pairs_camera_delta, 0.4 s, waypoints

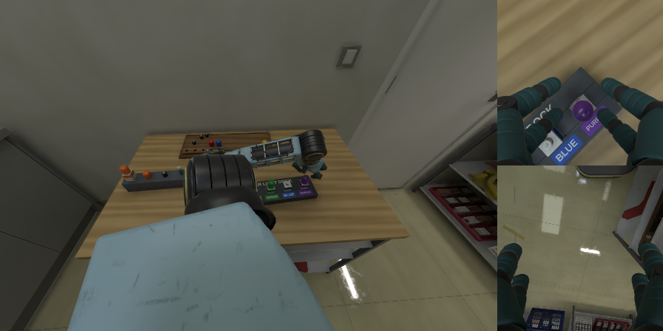R 395 349 146, 0 68 73, -27 -71 65, 112, tips 19 -66 131, 19 66 131, -19 66 131, -19 -66 131. L 239 15 661, 28 32 90, 80 43 -40, 39, tips 19 28 131, 19 -27 131, -19 -27 131, -19 27 131. Base. Head 74 47. Camera 618, 0 -68 -73

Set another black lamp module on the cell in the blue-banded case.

R: position x=+0 y=+0 z=+0 rotation rx=+0.0 ry=+0.1 rz=-0.1 | L: position x=-140 y=-73 z=+37 rotation rx=+2.8 ry=-4.5 rz=-6.5 grip=-8 thumb thumb_x=+0 thumb_y=-4 thumb_z=+0 index index_x=+0 index_y=+3 index_z=+0 middle middle_x=+0 middle_y=+3 middle_z=+0 ring ring_x=+0 ring_y=-3 ring_z=+0 | base forward=+0 left=+0 turn_left=+0.0 | head pan=-0.1 tilt=+0.0
